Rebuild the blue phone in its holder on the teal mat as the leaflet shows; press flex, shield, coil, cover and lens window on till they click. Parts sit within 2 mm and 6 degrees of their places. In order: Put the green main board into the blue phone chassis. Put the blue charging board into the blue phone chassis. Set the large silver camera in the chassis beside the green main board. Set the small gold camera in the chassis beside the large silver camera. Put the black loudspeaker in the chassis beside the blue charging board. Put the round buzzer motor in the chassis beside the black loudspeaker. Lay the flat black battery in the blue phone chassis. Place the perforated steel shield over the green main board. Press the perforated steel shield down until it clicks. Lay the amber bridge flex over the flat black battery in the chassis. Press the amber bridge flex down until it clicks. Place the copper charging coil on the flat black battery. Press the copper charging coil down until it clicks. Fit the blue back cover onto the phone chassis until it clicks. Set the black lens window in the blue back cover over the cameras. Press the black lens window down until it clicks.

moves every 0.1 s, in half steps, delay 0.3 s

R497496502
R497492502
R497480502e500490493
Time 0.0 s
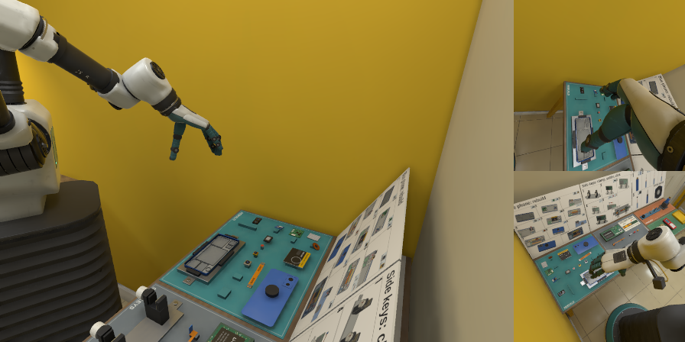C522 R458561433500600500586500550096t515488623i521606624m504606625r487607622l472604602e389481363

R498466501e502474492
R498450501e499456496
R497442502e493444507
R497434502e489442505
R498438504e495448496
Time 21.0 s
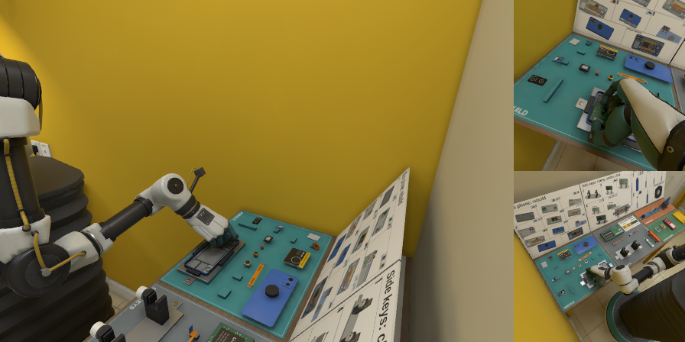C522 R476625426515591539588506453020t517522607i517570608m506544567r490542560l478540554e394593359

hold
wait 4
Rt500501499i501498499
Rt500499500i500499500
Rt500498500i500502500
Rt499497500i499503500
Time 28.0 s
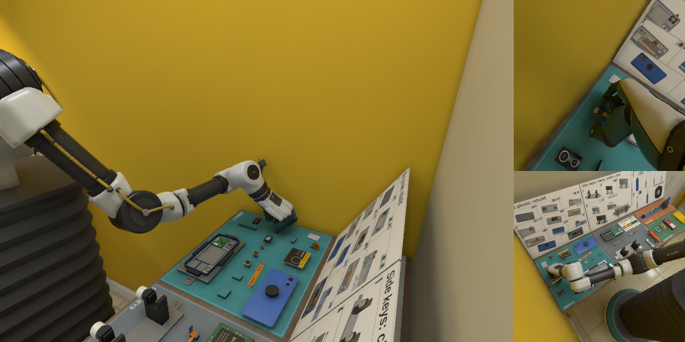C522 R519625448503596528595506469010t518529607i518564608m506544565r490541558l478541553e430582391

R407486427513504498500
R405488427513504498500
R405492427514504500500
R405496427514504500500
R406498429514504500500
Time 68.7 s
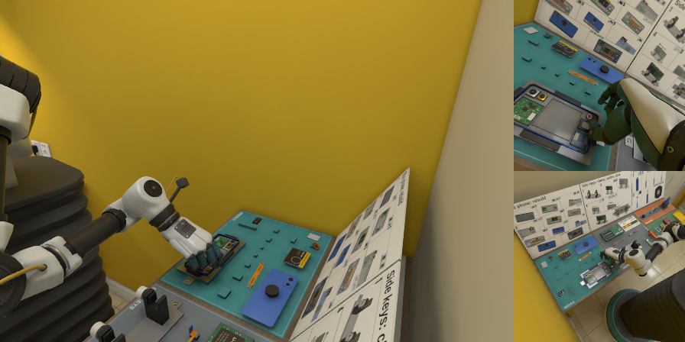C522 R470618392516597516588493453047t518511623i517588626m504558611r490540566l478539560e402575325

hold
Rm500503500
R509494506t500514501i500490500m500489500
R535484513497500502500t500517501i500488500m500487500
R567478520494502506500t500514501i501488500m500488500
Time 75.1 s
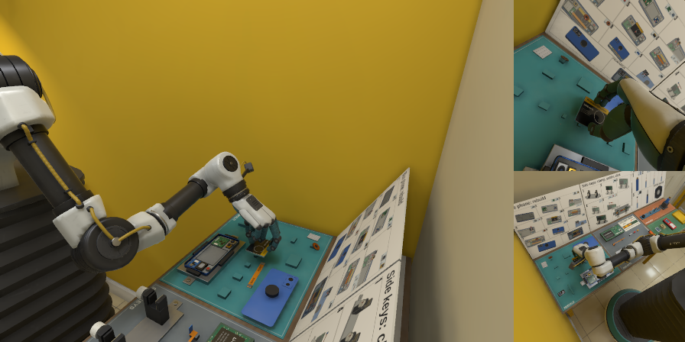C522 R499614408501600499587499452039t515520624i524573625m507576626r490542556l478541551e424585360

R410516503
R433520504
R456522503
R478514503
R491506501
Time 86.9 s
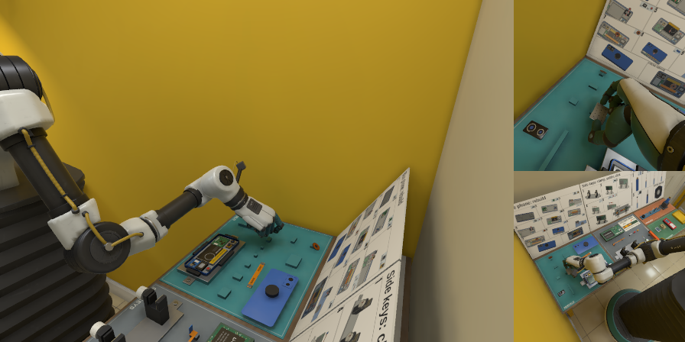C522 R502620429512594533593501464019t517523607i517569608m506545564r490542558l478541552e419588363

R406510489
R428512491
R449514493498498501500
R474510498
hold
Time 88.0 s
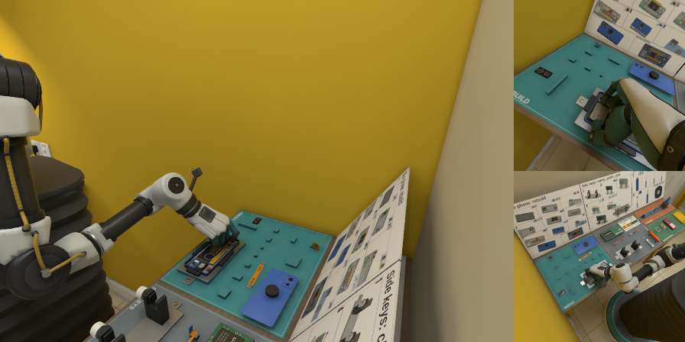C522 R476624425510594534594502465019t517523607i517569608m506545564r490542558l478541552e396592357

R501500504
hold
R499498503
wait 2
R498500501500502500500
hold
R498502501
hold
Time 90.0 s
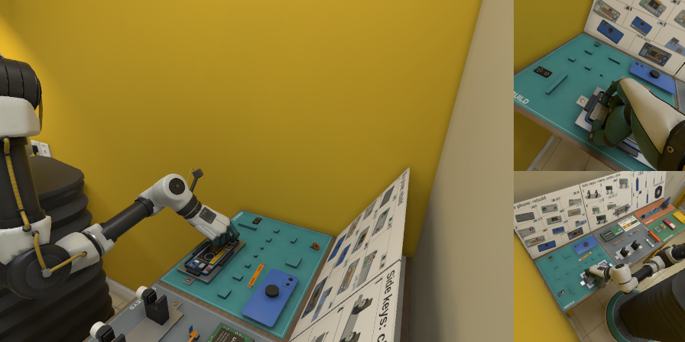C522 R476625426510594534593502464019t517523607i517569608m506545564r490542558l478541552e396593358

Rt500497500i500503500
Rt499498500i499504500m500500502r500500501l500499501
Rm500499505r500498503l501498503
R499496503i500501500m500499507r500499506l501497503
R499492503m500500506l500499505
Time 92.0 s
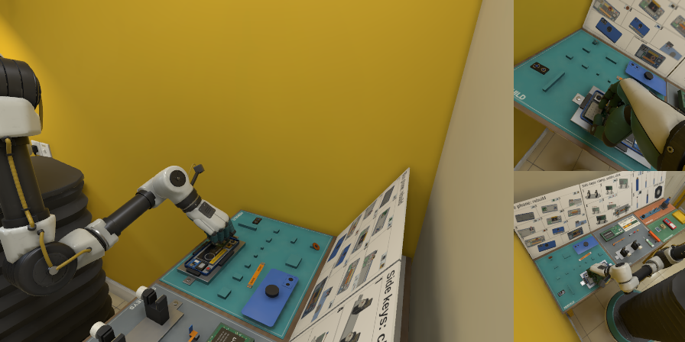C522 R474622424501598522593507464004t517533607i518560607m506543574r490540566l478539560e399593363

R494512506487498509500
R497512502
R497512499
R496516501
R496518501
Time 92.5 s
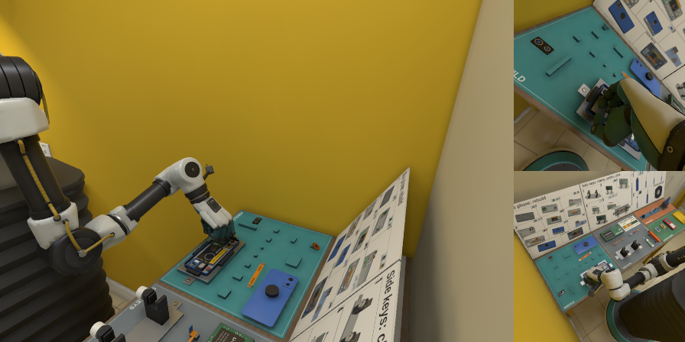C522 R472625426488599505593513465003t517534606i519560607m506543574r490540566l478539560e402594375

R496520501i499502502
R494520502
Ri499503503
R494510502i499503504
R494500502
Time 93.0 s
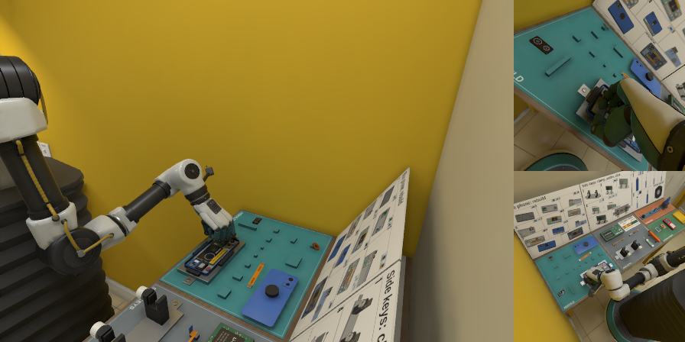C522 R473626426489599505593512465002t517534606i519558605m506543574r490540566l478539560e401594375

R494492502i499503504
R494486499i499503504
R493478493i499503503
R492470484i499501501
R493476486i500499498
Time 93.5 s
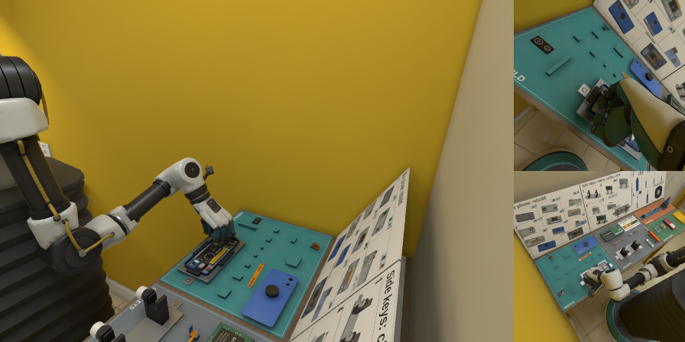C522 R472625426488599505593513465003t517534606i518561609m506543574r490540566l478539560e402594375

R496486493
Ri500498498
hold
hold
B500500496
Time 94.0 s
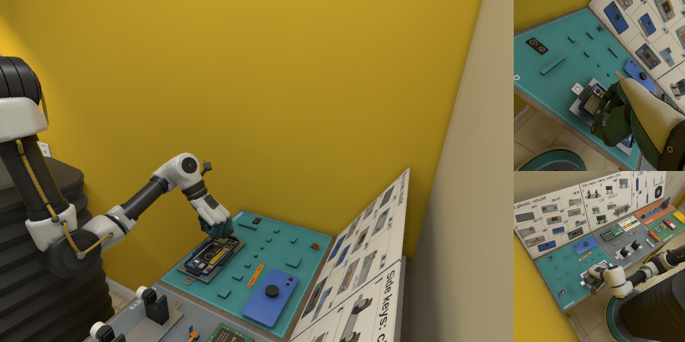C522 R471621423487599505593513465003t517534606i518561608m506543574r490540566l478539560e402594373

B501502482
B502504465
B503505454
B503504456
B502503468
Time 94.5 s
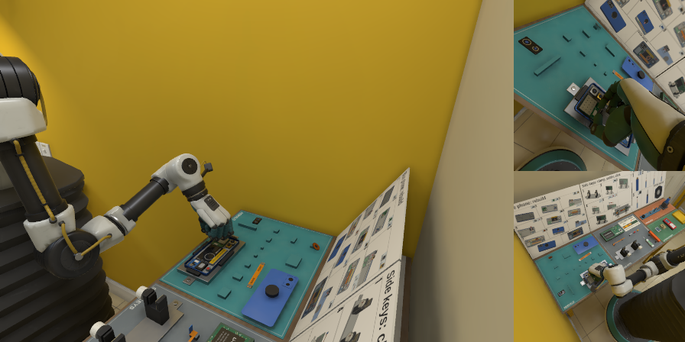C522 R472621418488599505591514460003t518534606i518560608m506543574r490540566l478539560e400594371

hold
hold
hold
hold
hold
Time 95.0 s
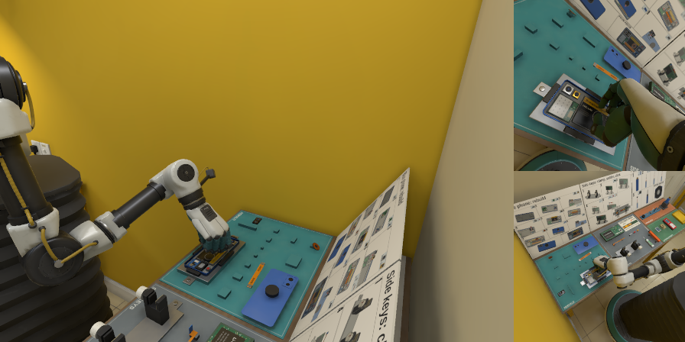C522 R472621408488599507587514452003t518534606i518560608m506543574r490540566l478539560e397594367

R524490496501498494500t500499500i500501500
R554484490505496489500
R584490482507494486500
R601502478509492482500
R605514477508490480500
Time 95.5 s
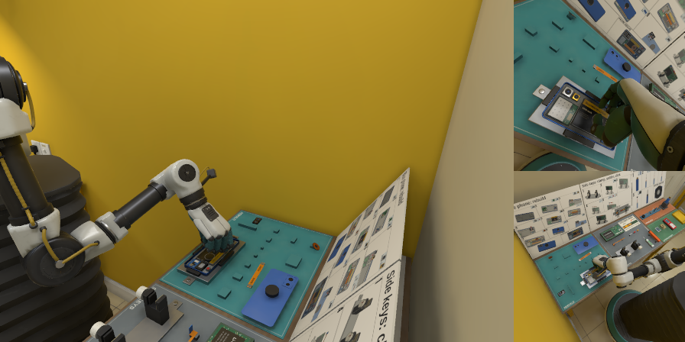C522 R477620407491599508588511453004t517533606i518561608m506543574r490540566l478539560e401593365

R602522479508490480500
R578528483509492484500
R554528487507494488500
R527518494
hold
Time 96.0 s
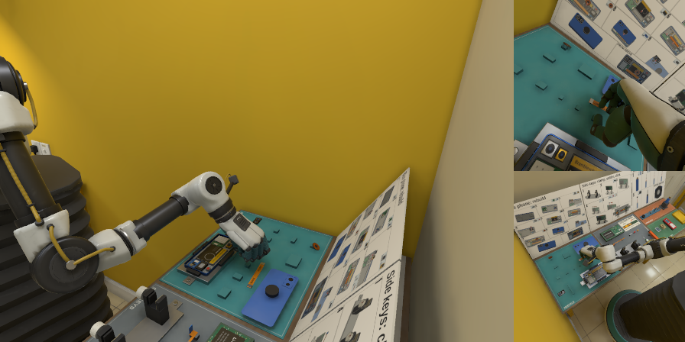C522 R501624402504599514592502460004t517533606i518561608m506543574r490540566l478539560e414586354

hold
hold
hold
R501508509
R506516515
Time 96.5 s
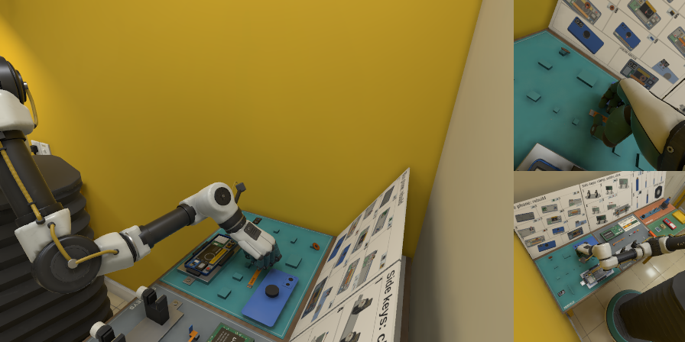C522 R505626402506599516592500462004t517533606i518561608m506543574r490540566l478539560e415586353

R506518515
R502514511
R501508504
R498504501502502499500
hold
hold
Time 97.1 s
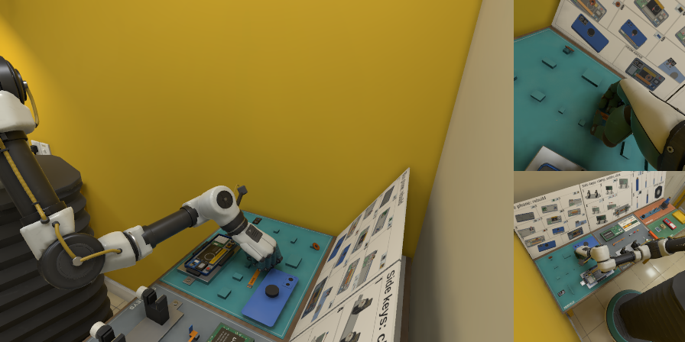C522 R506630404506599516592500462004t517533606i518561608m506543574r490540566l478539560e414587357

hold
Rt500505500i500495500
hold
Ri501495500
Rt500499499i500499499
Rt501501498i501496497m500500499r500500499l501500499
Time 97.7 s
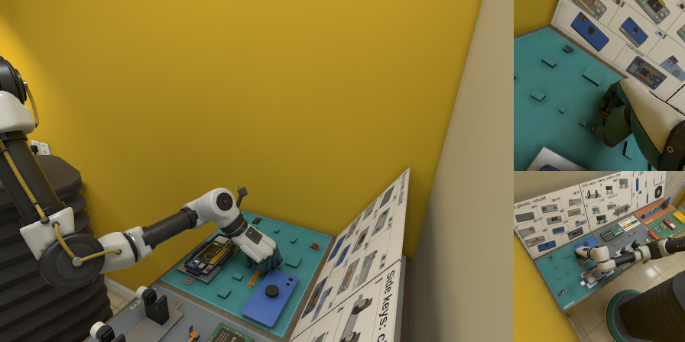C522 R506631404507598516592500461001t517535606i518559608m506543574r490540566l478539560e414587357

Rt501504497i501494496m500500497r500500497l501500497
R498496501t501505497
R498492501t501506497m500500497r500500497l501500497
R498488501m500500497r500500497
R498480501m500500497r500500497l500500498
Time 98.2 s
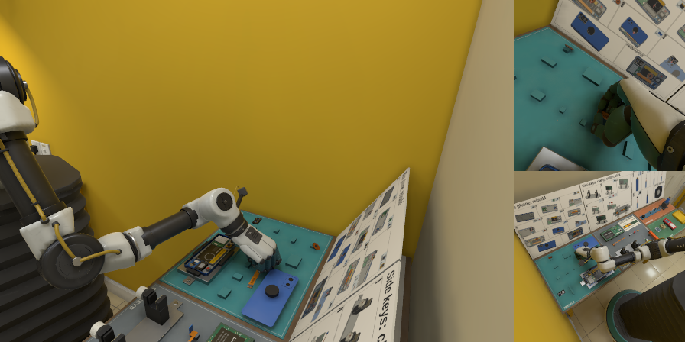C522 R506631404507598516592500461001t518534606i518557607m506543572r490540564l479539558e414587357

R498476501m500500497r500500497l500500498
R498480501
Rm500500497r500501497l500501498
hold
Rm500500497l500501498
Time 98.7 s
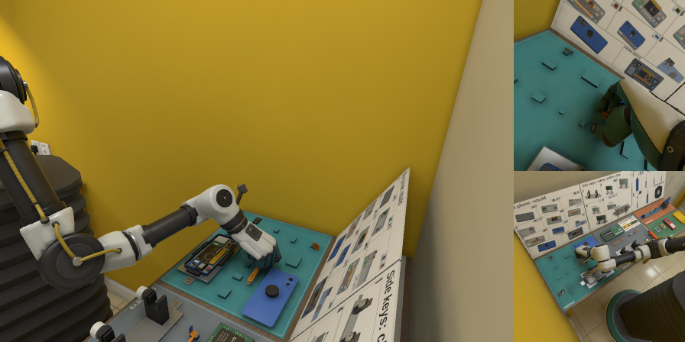C522 R506627404507598516592500461001t518535606i518557607m506544567r490540560l479539554e415587356

Ri501494498m500501498r499501499
hold
hold
R500496500t500507497m500501499r500502499l500501499
hold
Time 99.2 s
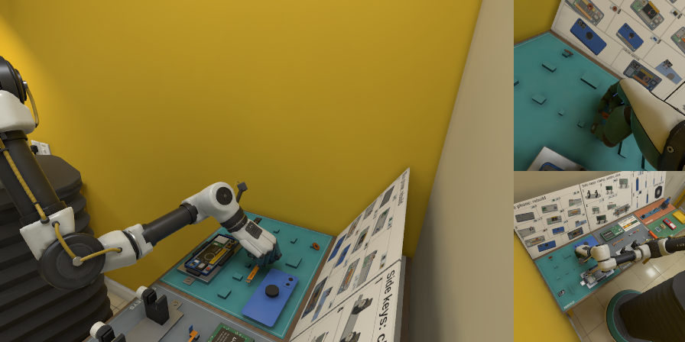C522 R506627404507598516592500461001t518534606i518557608m506544564r490541557l479541552e415587356

hold
hold
R497496499
R499496498 B499500501
R501498497 B498499503
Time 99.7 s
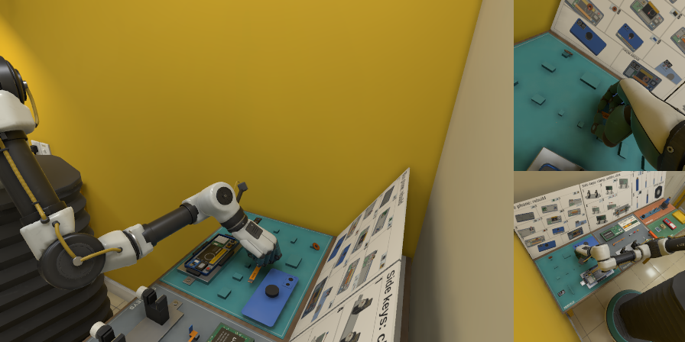C522 R506627404507598516592500461002t517535606i518557608m506545563r490543556l478542551e415587356

R502498496500502500500 B496498506
R503498493500504500500 B494498508
R505496489499506498500 B492498511
R505496489499506498500 B490497513
R507494488500506500500 B489496515
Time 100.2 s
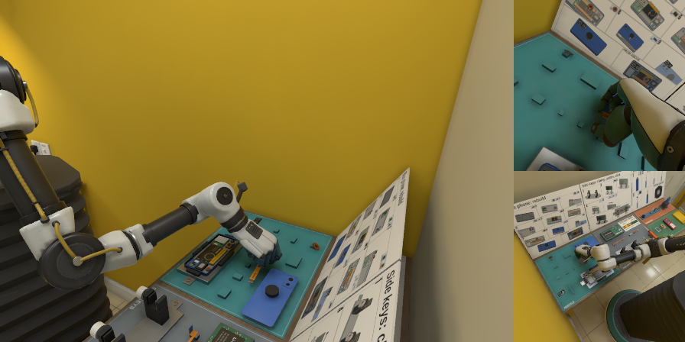C522 R506627404507598516592500461002t517535606i518557608m506545563r490543556l478542551e416586355

R507496486500506500500 B488495517
R510496483500508500500 B487495518
R512498482500508500500 B486495519
R512496482500510500500 B485495521
R509496482500510500500 B485495522
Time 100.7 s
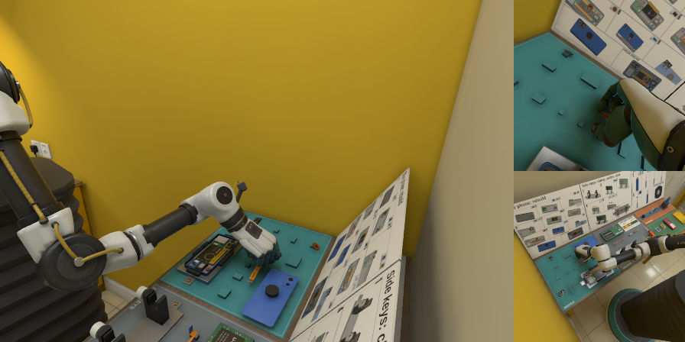C522 R506627404507598516592500461002t517535606i518557609m506545563r490543556l478542551e418585352

R510496483500510500500 B484494522
R512496482500510500500 B484494522
R514496481500510500500 B484494522
R513498479499510498500 B484495522
R512496482499508498500 B484495522
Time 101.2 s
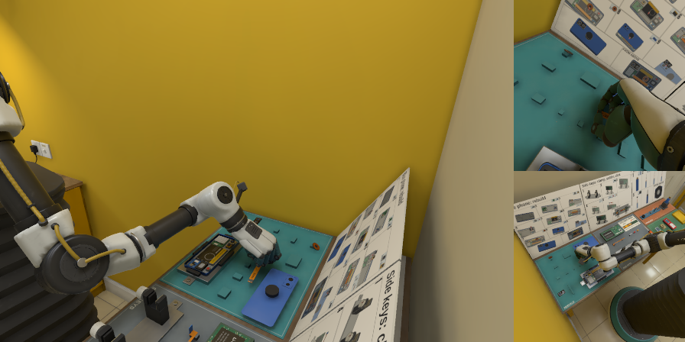C522 R506627404507598516592500461002t517535606i518557609m506545563r490543556l478542551e421584349

R510496483500508500500 B485495521
R510496486500508500500 B486495519
R510498486500508500500 B488495517
R508498487500506500500 B489496516
R509496489500506500500 B490496515
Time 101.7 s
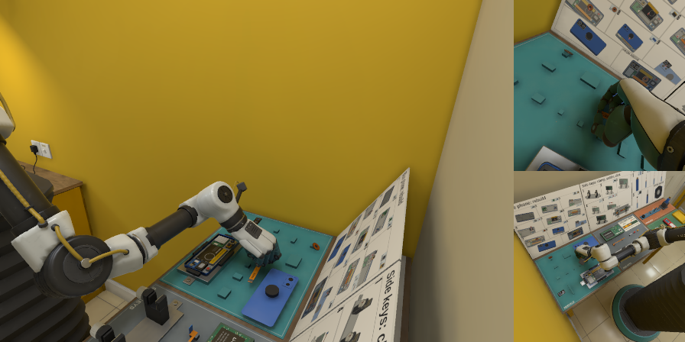C522 R505627404507598516592500461002t517535606i518557609m506545563r490543556l478542551e423582346

R506498491500506500500 B491497513
R504496492 B492497510
R503498493500504500500 B494498507
B496499505
R500498500
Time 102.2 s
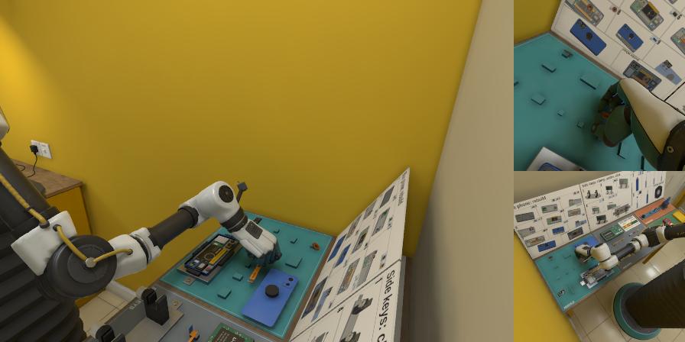C522 R506627404507598517592500461002t517535606i518557609m506545563r490543556l478542551e426581343

hold
hold
R492488510500480500500
R488478518500456500500
R481476522502436499500
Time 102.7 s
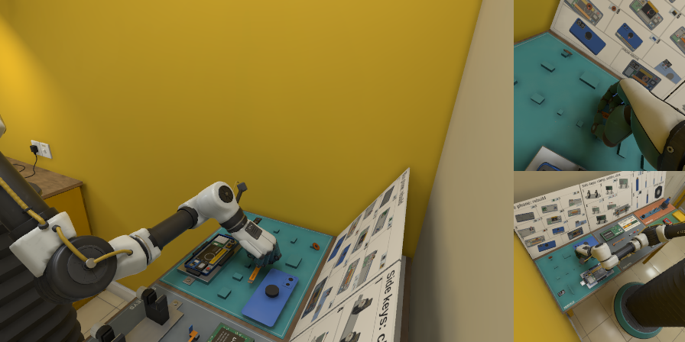C522 R505627404507598517592500461002t517535606i518557609m506545563r490543556l478542551e426581343

R476480521502426499500
R470486520502420499500
R469488521503418501500
R466490518503416501500
R467490515503416501500
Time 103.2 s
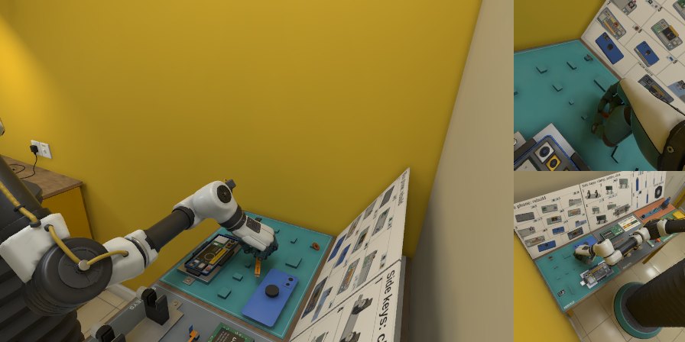C522 R502623408500598518600500503001t517535606i518557609m506545563r490543556l478542551e431573330

R465492512501418502500
R465494509501420502500
R464494507501422502500
R465496505501426502500
R462496501501428502500
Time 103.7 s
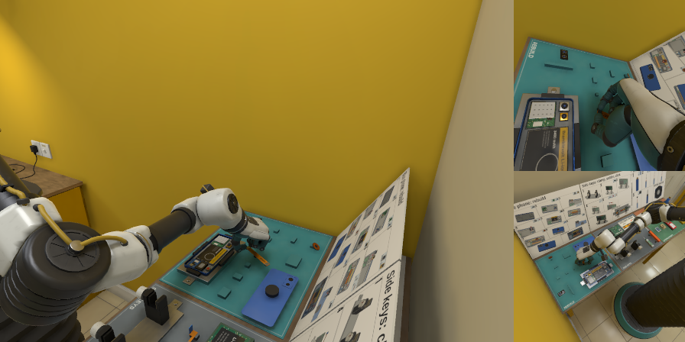C522 R493622411488598514575500566001t517535606i518557609m506545563r490543556l478542551e440558320

R461496500501426502500
R460494498502424503500
R454494497502420503500
R451496495502418503500
R448498491499418503500
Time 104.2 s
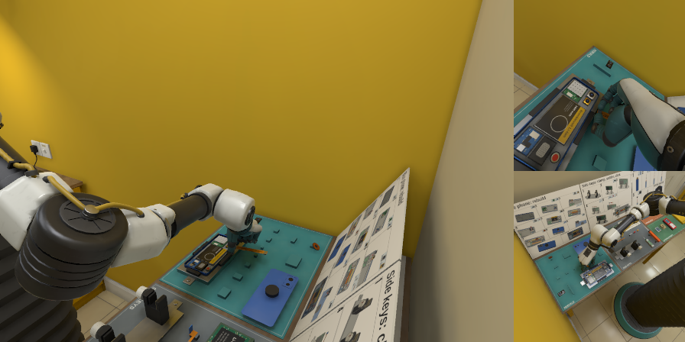C522 R485622411481598505523500597001t517535606i518557609m506545563r490543556l478542551e446551323

R446500488499418503500
R444500485499418503500
R443502480499418503500
R442502479498420504500
R447506478497428502500
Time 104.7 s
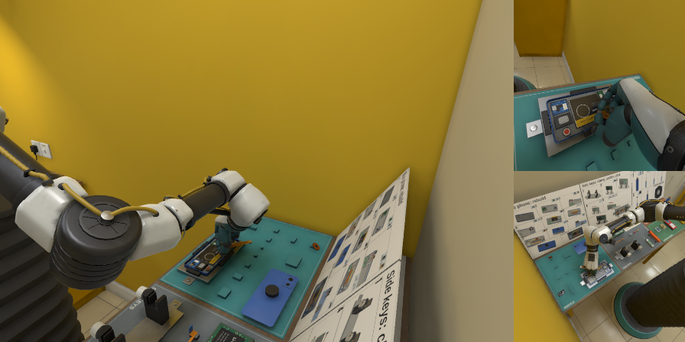C522 R473622408481598492458499591001t517535606i518557609m506545563r490543556l478542551e445560333

R455508480497442502500
R470508484498462501500
hold
hold
Rt501506498i501494496
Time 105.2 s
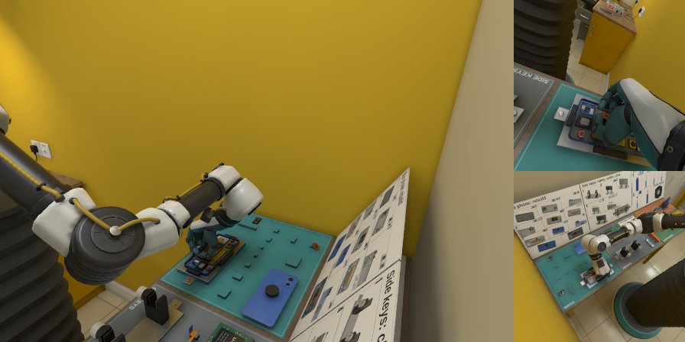C522 R463624403486597482417499556001t517535606i518557609m506545563r490543556l478542551e441568341

R497496499498500501500
hold
hold
hold
hold
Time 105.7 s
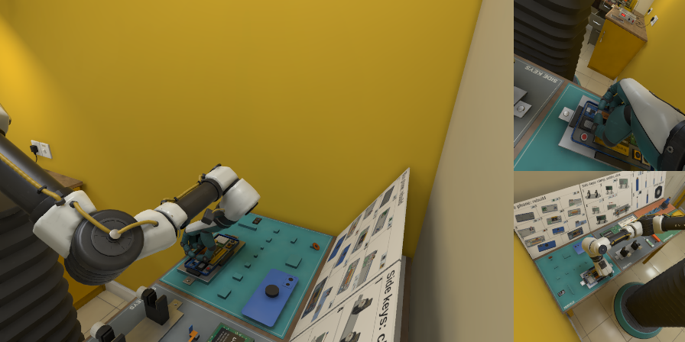C522 R461625402487597481413498549002t518534607i518557608m506545563r490543556l478542551e440569342

R497498499493500493500
R497498499487500487500
R497498499484502484500
R498498501487502487500
R498500501
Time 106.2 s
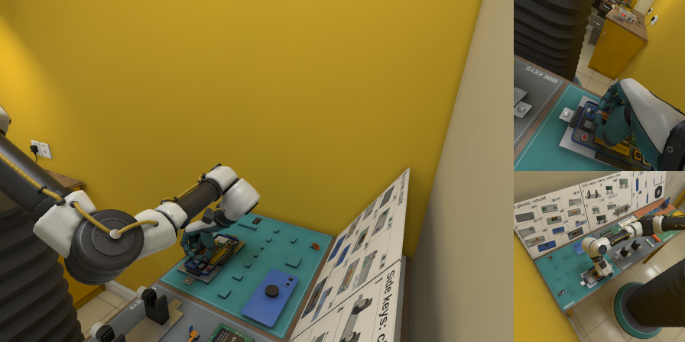C522 R461625402489597478413502549002t518534607i518557608m506545563r490543556l478542551e439570343

R498500501
R499500498499500498500t501507496
hold
R497498499
hold
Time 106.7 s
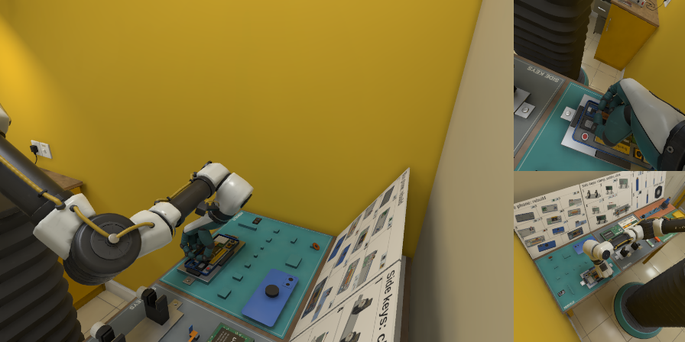C522 R461625402496596471414511549002t518534607i519557608m506545563r490543556l478542551e438572345

hold
hold
Rt501506497i501496499
Rt500502499i500499500
Rt500499500i500501500
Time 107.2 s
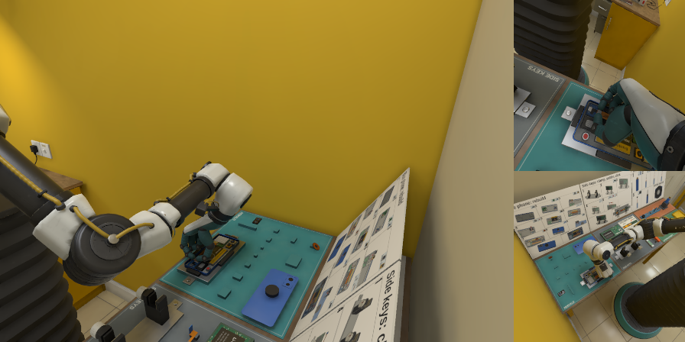C522 R461625401496596471414512549002t518534607i519557608m506545563r490543556l478542551e437572344

Rt500496500i500503500
Rt500494502i499505500
Rt500497500
hold
Ri500503500
